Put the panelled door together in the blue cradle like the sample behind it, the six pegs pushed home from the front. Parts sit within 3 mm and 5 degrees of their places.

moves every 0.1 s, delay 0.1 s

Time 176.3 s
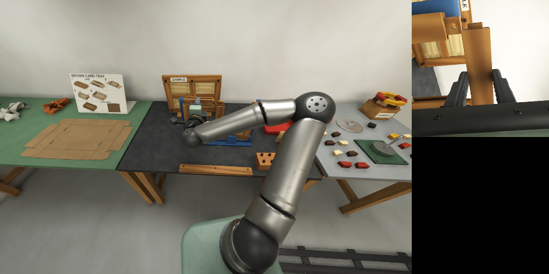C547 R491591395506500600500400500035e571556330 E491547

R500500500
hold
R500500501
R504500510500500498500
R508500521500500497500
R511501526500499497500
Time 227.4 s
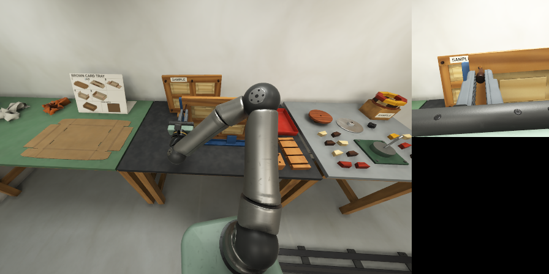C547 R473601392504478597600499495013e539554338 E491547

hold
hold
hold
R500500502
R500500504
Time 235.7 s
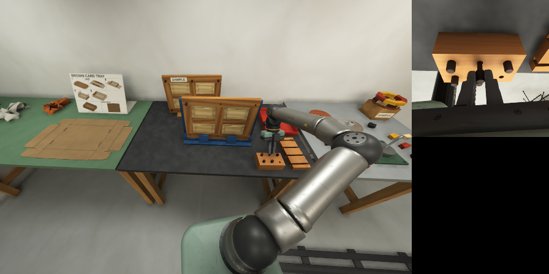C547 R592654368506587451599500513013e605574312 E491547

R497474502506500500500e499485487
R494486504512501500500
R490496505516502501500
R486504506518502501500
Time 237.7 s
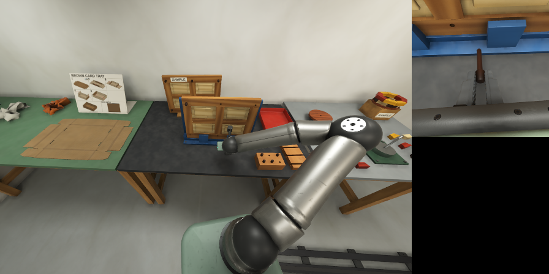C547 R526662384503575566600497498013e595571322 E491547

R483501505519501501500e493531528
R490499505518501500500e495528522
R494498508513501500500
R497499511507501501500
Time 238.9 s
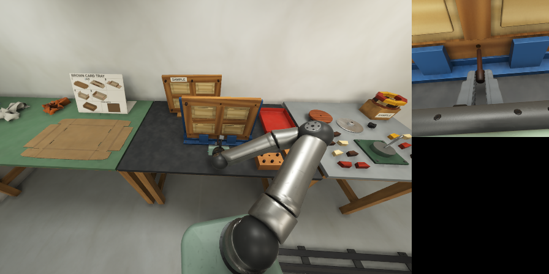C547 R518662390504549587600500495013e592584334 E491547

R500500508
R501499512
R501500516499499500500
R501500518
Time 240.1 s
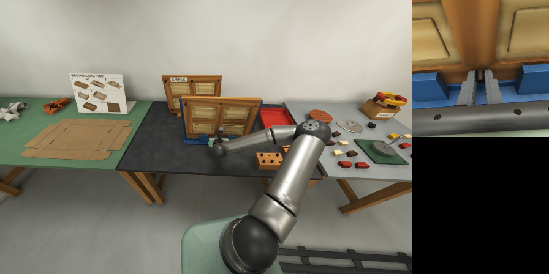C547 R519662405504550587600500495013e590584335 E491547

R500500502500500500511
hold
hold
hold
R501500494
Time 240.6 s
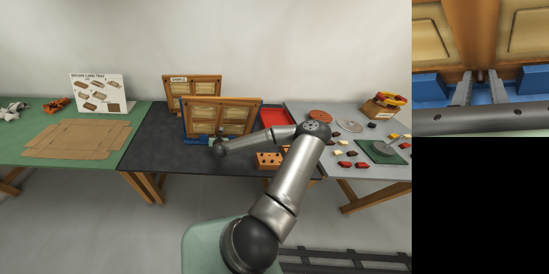C547 R519662405504550586600500495024e590584335 E491547

R502499481499500500500
R510498471495500501500
R524496468490501502500
R534494468485502502500
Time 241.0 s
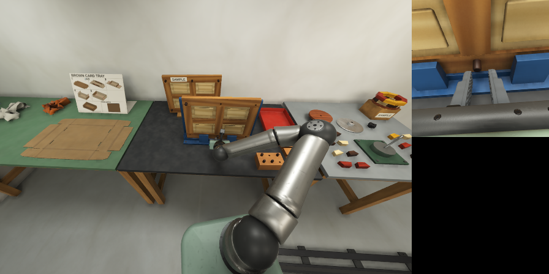C547 R523661396504555584600500495024e596578327 E491547

R537494470483501502500
R538494473483501502504e511460447
R537494476482502502500e501459451
R532495479482502503500e489458458
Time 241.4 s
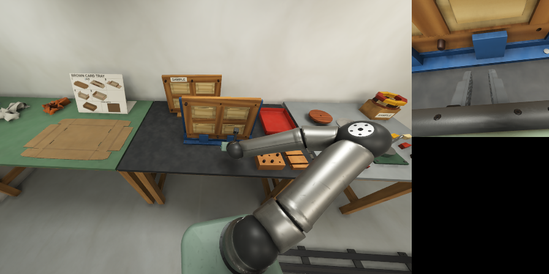C547 R537659384504572570600502493027e600565310 E491547

R529496481482501503500e481460466
R527496483482501502500e478466475
R525496486483502502500
R522496489483502502500
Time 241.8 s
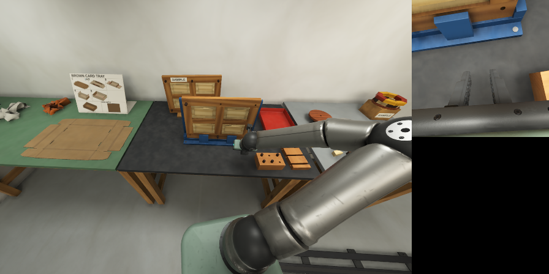C547 R552657375502589545599503489028e592546292 E491547

R520496489482502503500
R517497489482501503500
R517498490482501503500
R516497491482501502500
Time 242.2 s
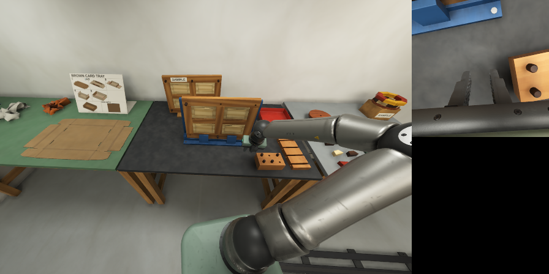C547 R561655370499598520599504486028e598551291 E491547

R516497491482501502500
R516496492483502502500
R517496492483502502500
R517495492482501502500
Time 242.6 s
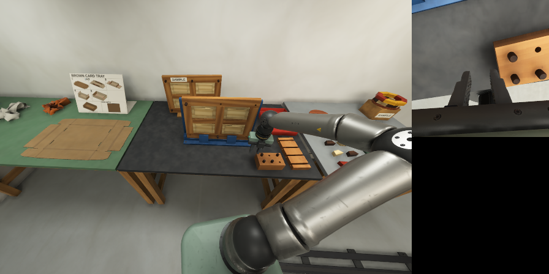C547 R568653367496600493598503483028e602557295 E491547

R517495492482501502500
R516495492483502502500
R516495491483502503500
R515495493484501502500
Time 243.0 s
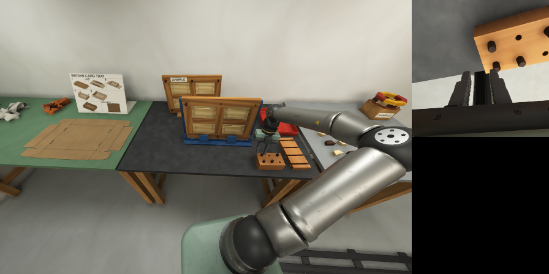C547 R576651363491594467598502480028e603562302 E491547

R514495494486501501500e502514514
R509496496491501501500
R504499498496500500500
hold
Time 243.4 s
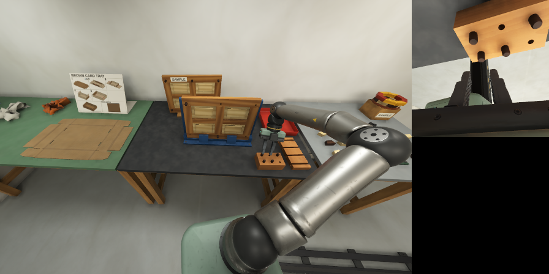C547 R581649361488587451598501478028e603566306 E491547

R500500500500500500500
hold
R500505498
R499514495
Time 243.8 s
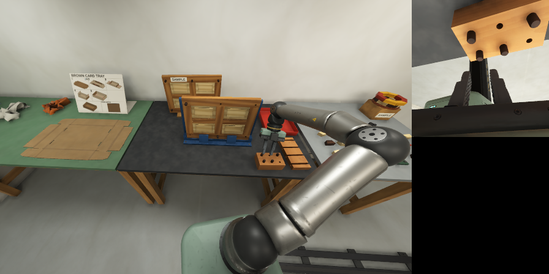C547 R581649360489586451598500478028e604566306 E491547

R499520493
R499521494
R499520496
R499517498
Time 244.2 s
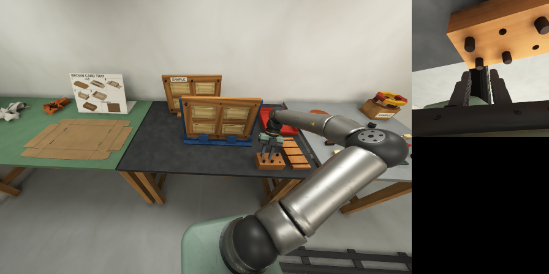C547 R580657358489586451598500478028e605569307 E491547

R500512499
R500506499
hold
hold
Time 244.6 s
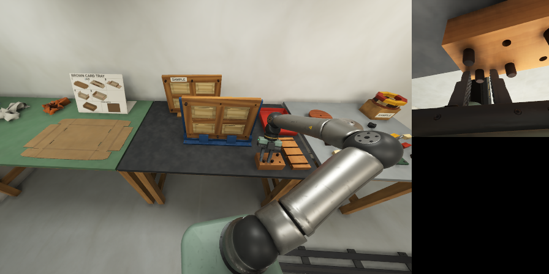C547 R580662357489586451598500478028e606571308 E491547

R500500500500500500472
hold
hold
hold
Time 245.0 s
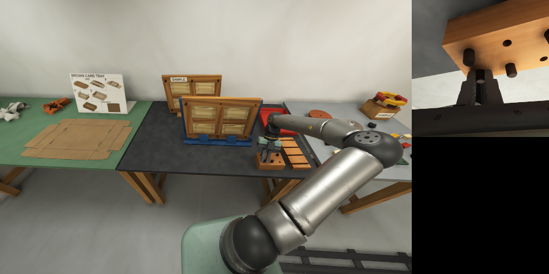C547 R580662357489586451598500478013e606571307 E491547

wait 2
R500485500
R500469500e496486492
R500462500
R500464501500500499500
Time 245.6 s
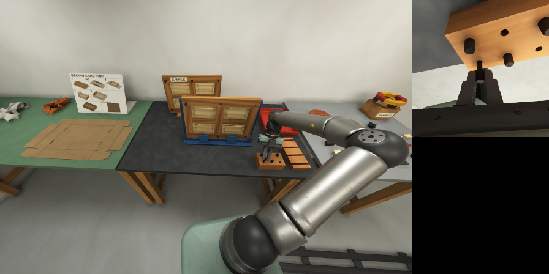C547 R580653357489587451598500478013e604565304 E491547

R499472503503500493500
R499482504506501487500
R499491506507501484500
R499495507507501483500e482481500
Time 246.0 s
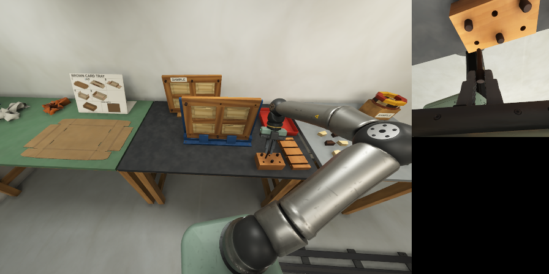C547 R580643358498589455597491477013e599557302 E491547

R499496507508501483500e482483500
R499497507509500483500
R499497507510500484500
R498497508511499485500
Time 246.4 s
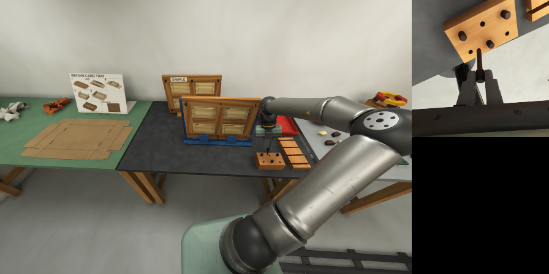C547 R579641362524592468590467473013e588547302 E491547

R498498508512498486500
R497500509512498487500
R497501509514497488500
R497501509515496489500e486489495
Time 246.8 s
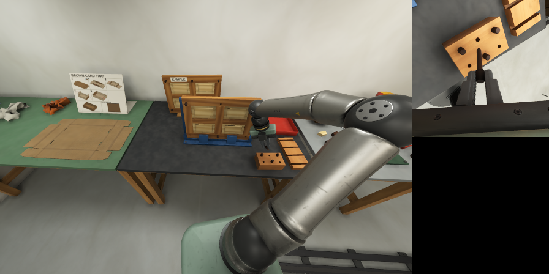C547 R578640366544589486583454468013e579540301 E491547

R496502509515496491500
R496504510516495493500
R495505510516493494500
R495505510517493495500
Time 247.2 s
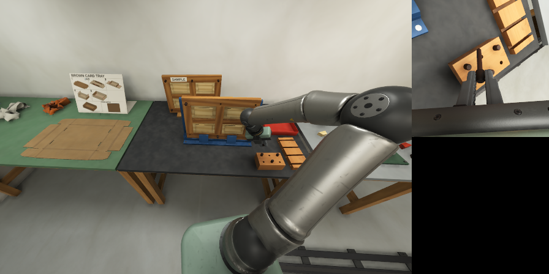C547 R577641370556582511579452462013e574536299 E491547

R494507511517492497500e496496497
R493508510516491499500e502500498
R494510510516491501500e507502498
R493511510516490503500e512506499
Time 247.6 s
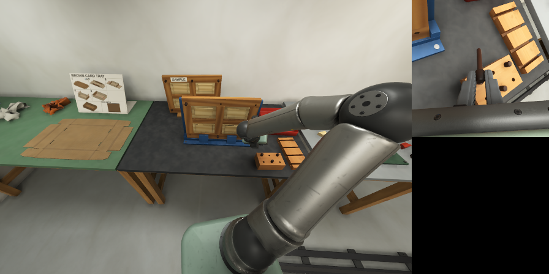C547 R574645375555574538582459461013e574536299 E491547

R492512509515489504500e520511500
R492513509514488505500e528517501
R491514510513488506500e534523501
R491515509513488507500
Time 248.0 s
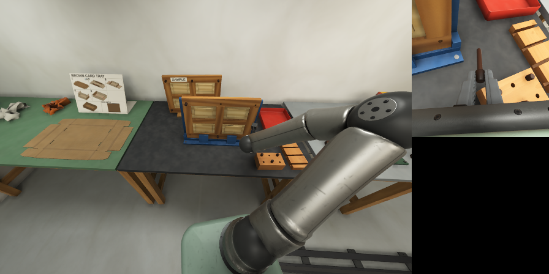C547 R570651379542566562591473468013e586543299 E491547

R491515509512487508500
R491515509511487509500
R490516508511487509500
R490515507510487508500
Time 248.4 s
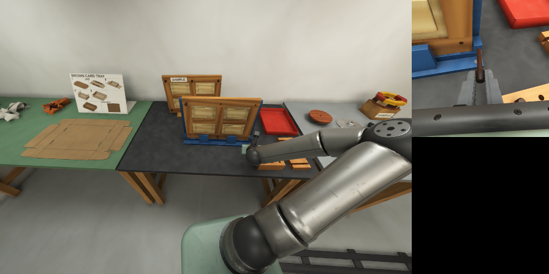C547 R566658383520558579598490483013e604560296 E491547

R493511510508491506500
R497506513505495504500
R499503511502497502500
R500502506501498501500
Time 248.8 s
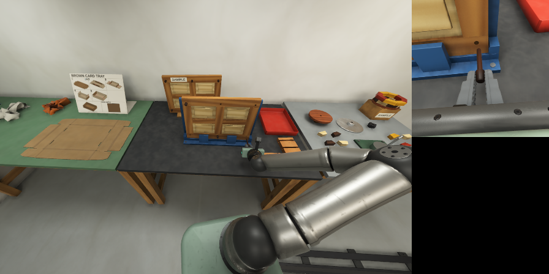C547 R564662387506551586600499494013e612572295 E491547

hold
R500500501
hold
hold
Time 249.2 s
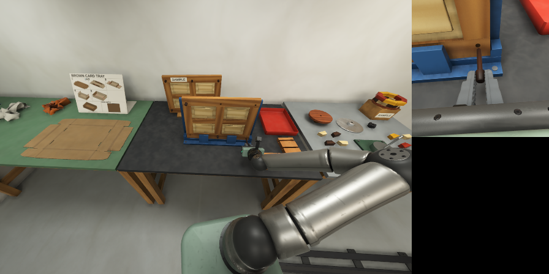C547 R563662388504550586600500495013e613572295 E491547

R500500502
R500499504
R500500508
R500500511
